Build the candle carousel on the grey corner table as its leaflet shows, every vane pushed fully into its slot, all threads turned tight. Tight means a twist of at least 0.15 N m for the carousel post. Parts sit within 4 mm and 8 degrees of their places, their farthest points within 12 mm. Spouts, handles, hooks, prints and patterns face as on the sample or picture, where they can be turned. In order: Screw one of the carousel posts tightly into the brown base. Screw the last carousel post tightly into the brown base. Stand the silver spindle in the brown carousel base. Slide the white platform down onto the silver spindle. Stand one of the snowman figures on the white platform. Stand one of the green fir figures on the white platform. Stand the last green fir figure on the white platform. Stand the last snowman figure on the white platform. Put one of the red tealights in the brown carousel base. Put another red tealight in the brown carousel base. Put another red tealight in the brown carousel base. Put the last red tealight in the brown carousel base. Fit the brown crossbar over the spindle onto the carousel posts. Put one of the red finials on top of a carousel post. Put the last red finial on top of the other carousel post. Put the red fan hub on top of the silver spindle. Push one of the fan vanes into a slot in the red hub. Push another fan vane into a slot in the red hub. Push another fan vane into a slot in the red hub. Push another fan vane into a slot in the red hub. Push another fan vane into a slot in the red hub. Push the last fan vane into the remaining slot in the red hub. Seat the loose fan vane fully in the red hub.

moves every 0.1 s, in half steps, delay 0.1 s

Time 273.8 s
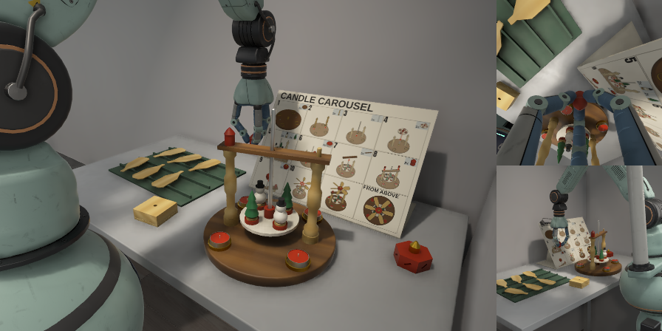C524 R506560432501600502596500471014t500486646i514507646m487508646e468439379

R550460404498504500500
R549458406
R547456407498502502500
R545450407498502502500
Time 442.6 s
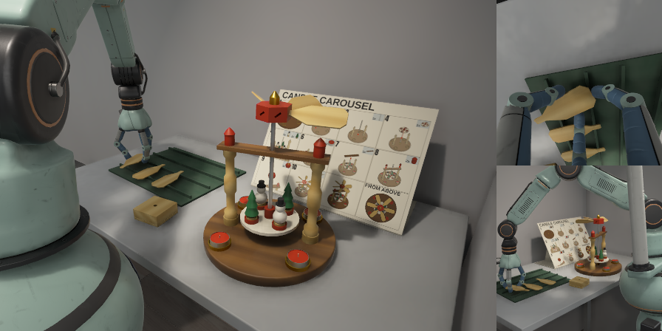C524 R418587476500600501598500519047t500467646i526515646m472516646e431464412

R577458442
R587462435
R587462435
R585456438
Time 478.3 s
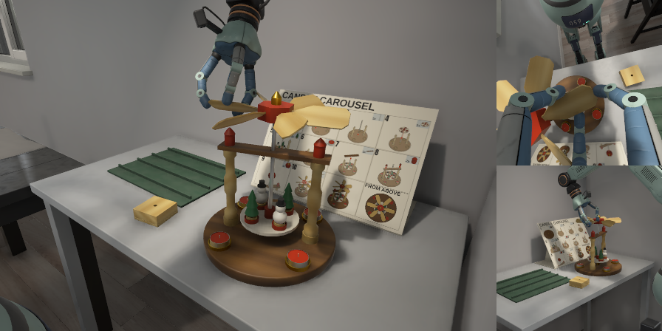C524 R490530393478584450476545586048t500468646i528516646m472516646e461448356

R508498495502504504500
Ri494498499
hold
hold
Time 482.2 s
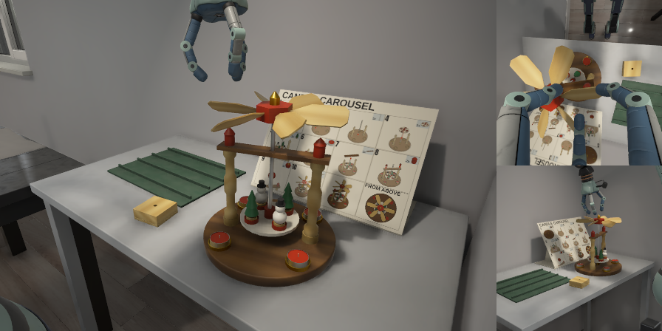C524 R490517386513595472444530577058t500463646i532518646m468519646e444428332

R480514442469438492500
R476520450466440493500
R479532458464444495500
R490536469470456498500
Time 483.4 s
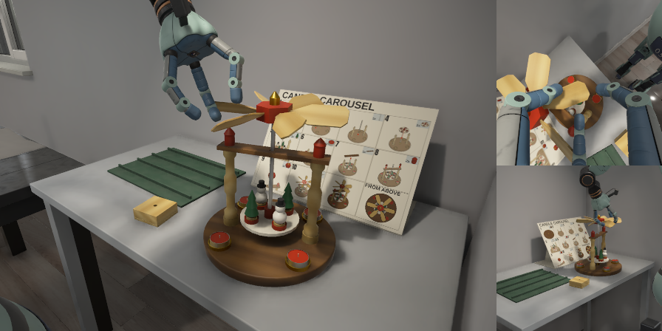C524 R488528370539581457416551520058t500463646i532518646m468519646e440427331

R509520489498500500500
R509518491
R510514495
R510508499
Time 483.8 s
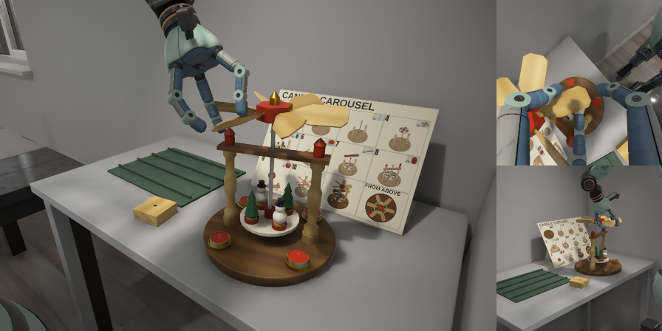C524 R490532368539581456416551519058t500463646i532518646m468519646e441427333

R508502503
R504500504
hold
hold
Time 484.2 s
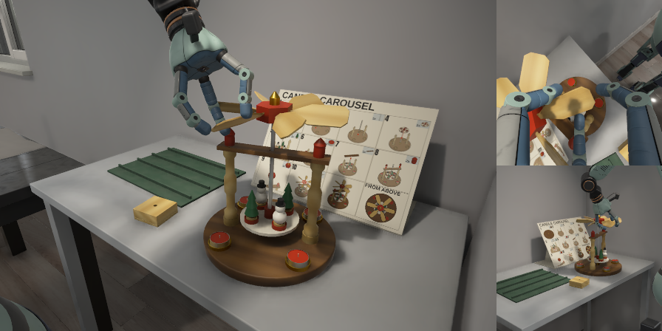C524 R491532369539581457416551519058t500463646i532518646m468519646e442428333

hold
Rt500504500i496498500m504497500
hold
Rt500504500
Rt500504500i496498500m504498500
Rt500499500i496498500m499500500
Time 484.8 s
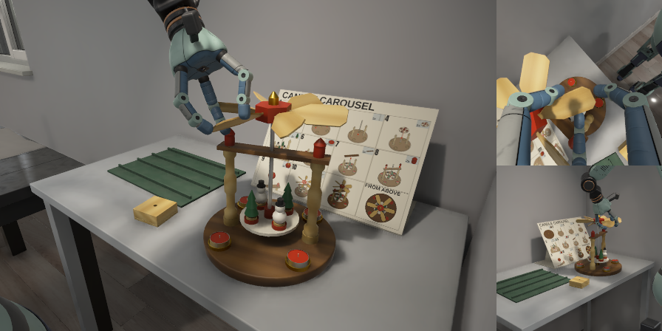C524 R491532369539581457416551519050t500467647i528516646m471517647e442428333

Rt500501500i499500500m500499500
Rt500503499i498499499m504497499
hold
R502500500i498499499
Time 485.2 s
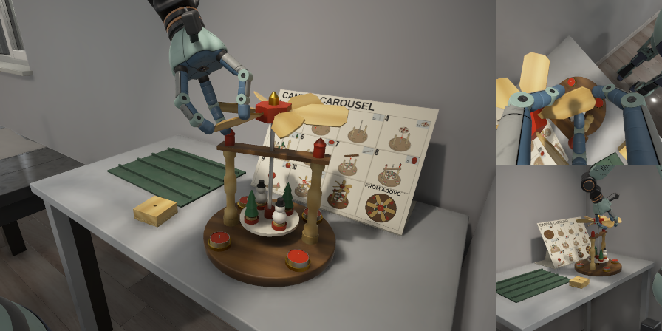C524 R491532369539581457416551519047t500468646i526515646m472517647e442428333

hold
R502500500
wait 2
R498500498
R494500498
R492500495
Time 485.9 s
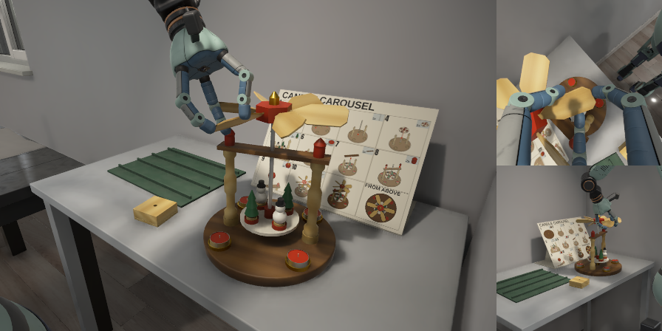C524 R491532369539581457416551520047t500468646i526515646m472517647e441428333

R494500496
hold
hold
hold
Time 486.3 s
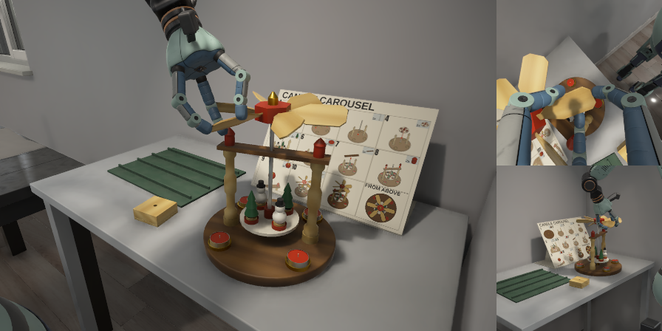C524 R491532368539581457416551519047t500468646i526515646m472517647e441427333

hold
R494502496
R491502491
R489500491
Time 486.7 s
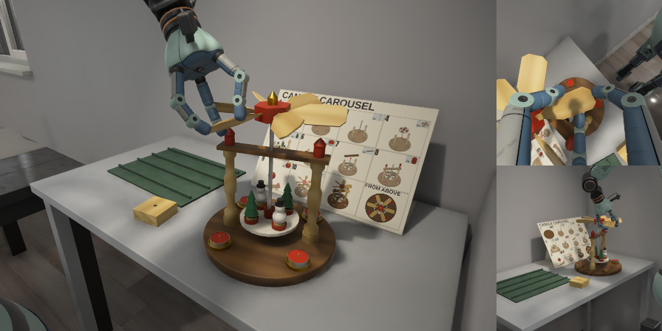C524 R490532367539581457416551519047t500468646i526515646m472517647e441427332

R489500491
R491498491498500502500
R492496493498500504500
R492492493497498508500m504496498
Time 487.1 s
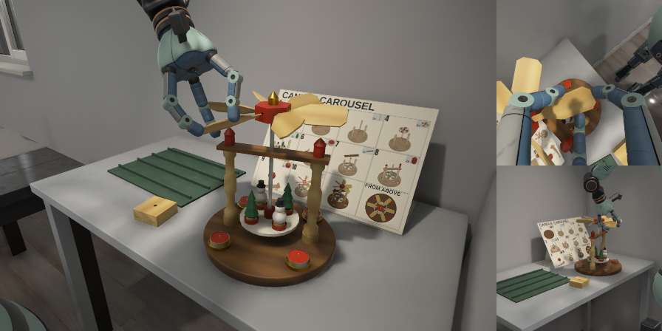C524 R487532365538581456416550519047t500468646i526515646m472517647e440426331

R491490491495498510500
R493490491495498510500
R496494494
R498498498498500504500
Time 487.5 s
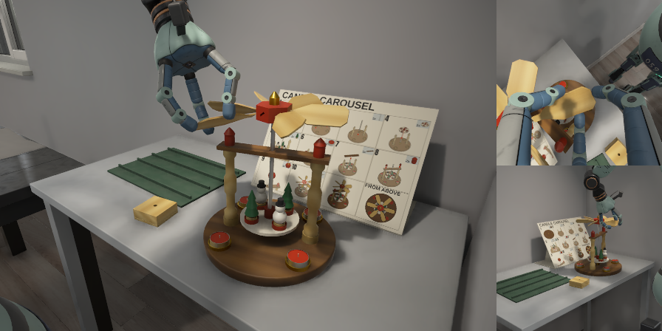C524 R486530364534582454412545516047t500468646i526515646m473516646e439426329

hold
R500500500
hold
hold
R506500504t500503499m503496499
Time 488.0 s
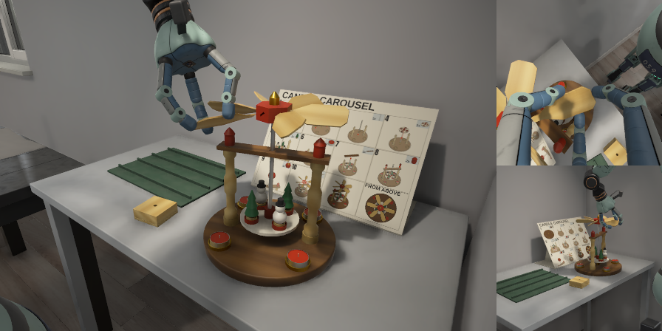C524 R486530364533582454412545516047t500468646i526515646m473516646e440426329

R511500509
R513500511
R511500511500502498500
R509500509
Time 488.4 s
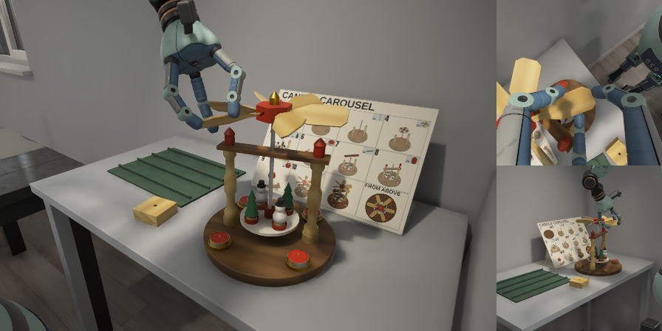C524 R488530366533582454412545517047t500467646i526515646m472516646e441427331

R508500505
R504500502
hold
hold
R504500502
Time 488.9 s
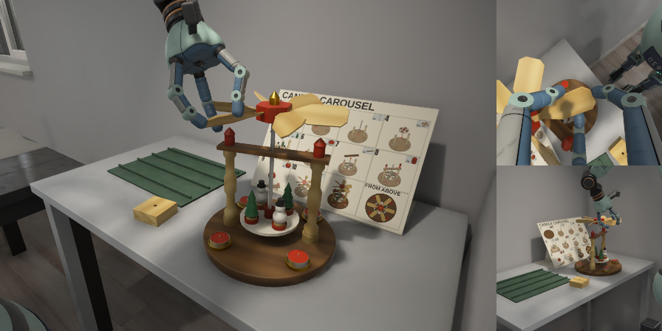C524 R489530366533582453413545517047t500467646i526515646m472516646e441427332

R506500504
R506500504
R506500504
hold
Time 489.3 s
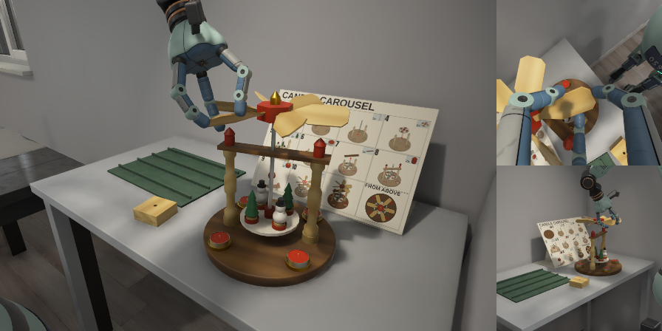C524 R490530367533582453412545517047t500467646i526515646m472516646e442428333

hold
hold
R496500498
R492500493
R487500489
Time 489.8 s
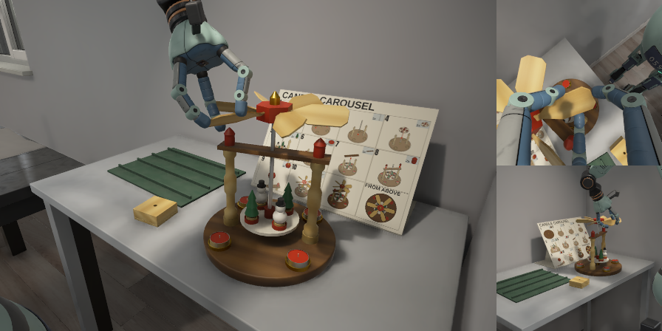C524 R490530367534582454413545517047t500467646i526515646m472516646e442427332

R481500484
R473498480
R468498473
R468500473
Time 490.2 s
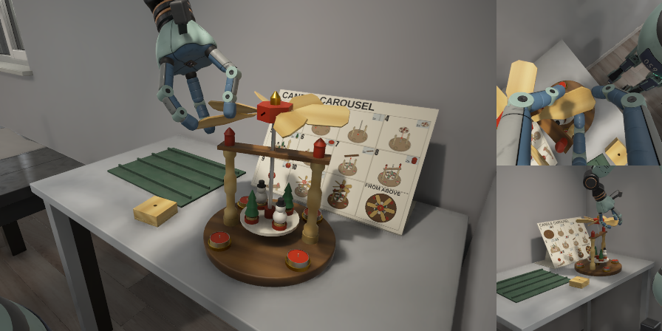C524 R484530362534582454413546517047t500467646i526515646m472516646e439425328

R472500478
R483500487
hold
R500500500500500502500
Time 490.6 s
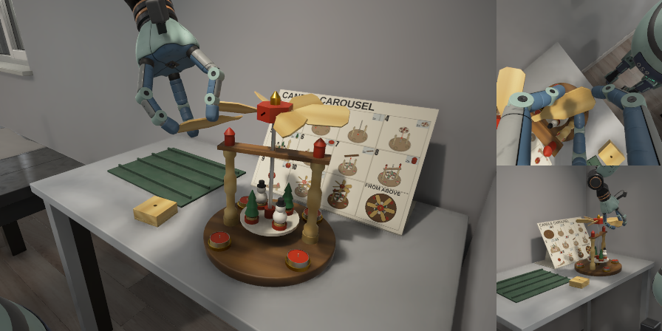C524 R480530359534582454413546517047t500467646i526515646m472516646e437424325

hold
hold
R511500509
R525500520
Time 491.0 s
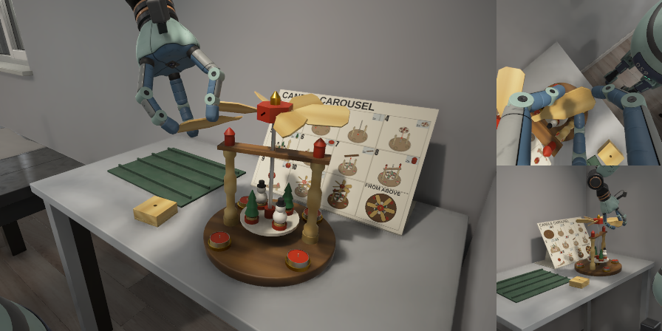C524 R481530360533582454412545517047t500467646i526515646m472516646e438424326

R530502524
R530502524
R525500520
R517500513
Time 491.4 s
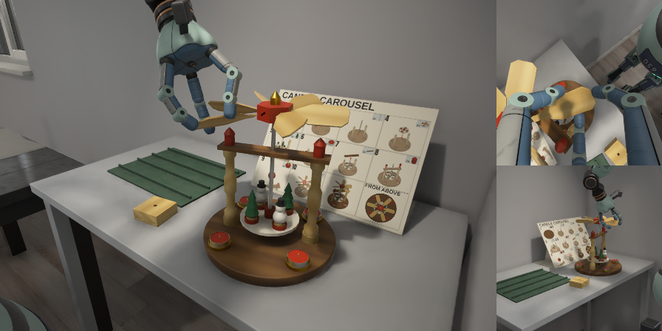C524 R487530365533582453412545517047t500467646i526515646m472516646e441427331

R511500509
R510498507
R510498507
R508500507
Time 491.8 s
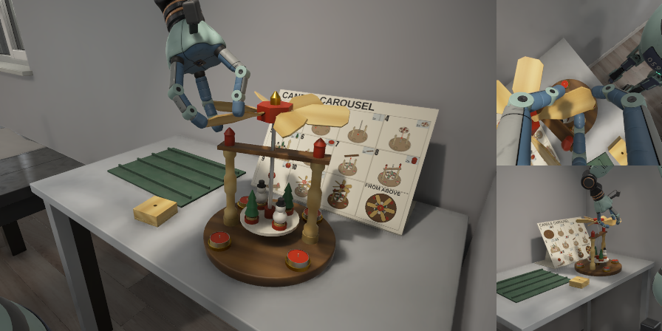C524 R490530367533582454412545517047t500467646i526515646m472516646e442427332

hold
R502500502
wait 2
R506500504
R510500507500498500500
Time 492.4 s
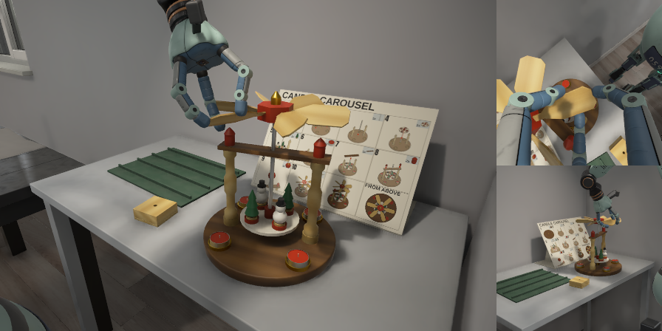C524 R490530367533582454412545517047t500468646i526515646m473517646e442428333

R511500509i498498500m502496499
R511500509500498500500
R513500509498496500500
R511500509
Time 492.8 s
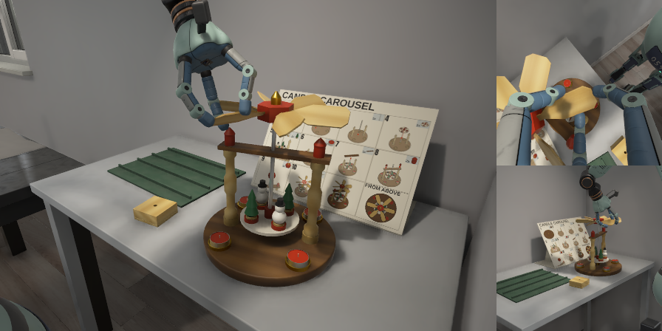C524 R492530369533582454412545516048t500468646i527515646m473517646e443428334

R508500507
hold
hold
R506502506502500502500
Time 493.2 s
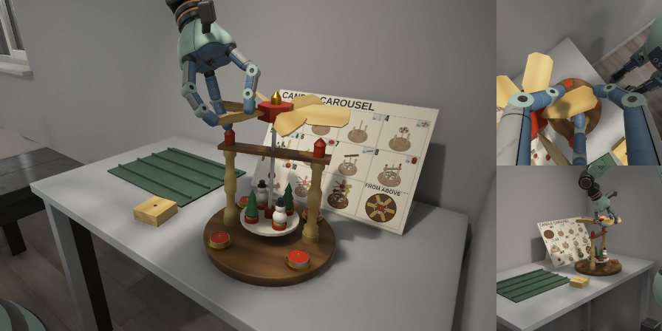C524 R493530369534582453412545515048t500468646i528516647m473517646e443429335

R509502509
hold
R506500504500500500500
hold
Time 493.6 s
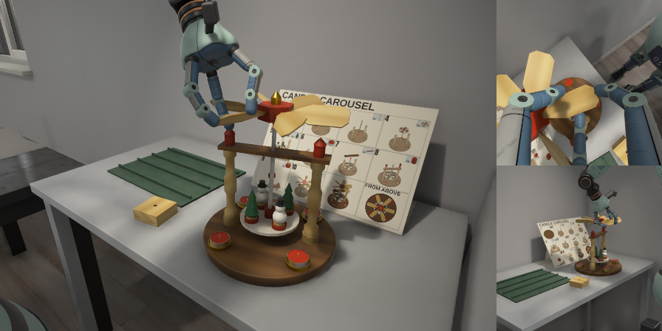C524 R494530370533582454411544515050t500468646i530517647m473517646e444429335

hold
hold
R498502498502500498500
R492504493t500503500m501497500
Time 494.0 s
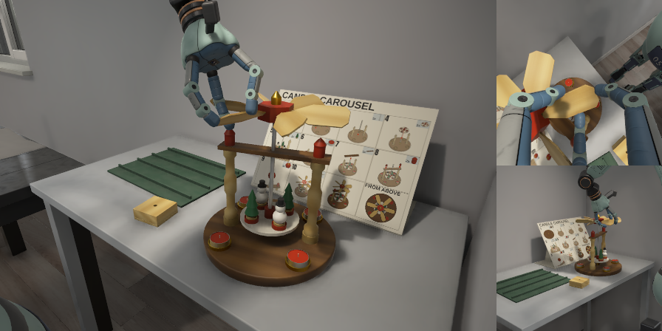C524 R494530370533582454412544516050t500468646i529517647m473517646e444429335

R491504491502498498500i494496498m502497500
R491502491502498498500
R492502493
hold
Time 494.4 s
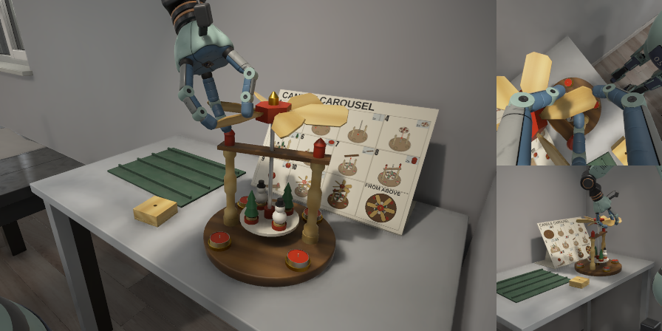C524 R492531368535582455412545515048t500468647i527515646m471516647e442428333

hold
Ri497499499m504498499
hold
R500500498500498500500
R502500496500496500500
R502500496500496500500
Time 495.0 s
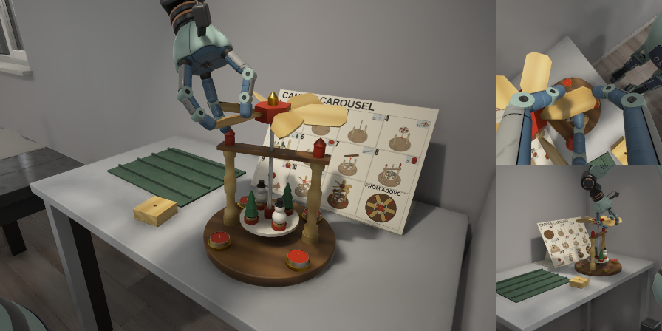C524 R492531368535582456412545514048t500468647i526515646m472516647e442427332

hold
R500500498500498500500
hold
hold
